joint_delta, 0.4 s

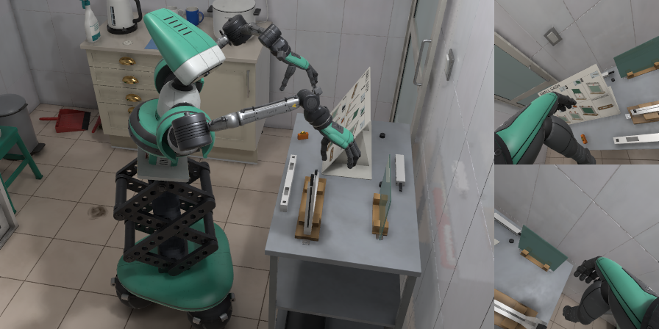R joints 18 127 6 92 112 -66 28, 513 -469 1117, -2 1 -100, 93 -36 -3, 59, tips 15 10 124, 21 84 126, 4 84 125, -12 85 122, -28 86 109. L joints 134 15 -80 91 84 -98 74, 495 -49 1129, 0 0 -100, -100 0 0, 96, tips 15 12 123, 21 -106 124, 4 -106 125, -13 -107 122, -28 -104 102. Torso joints 161. Base. Camera 62 -1636 2049, 12 78 -61, 99 -16 -1

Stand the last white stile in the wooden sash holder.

R499500500499500500499499t500501500i500500500m500500500r500500499l500500500 L500499500499500500500500 B507472617
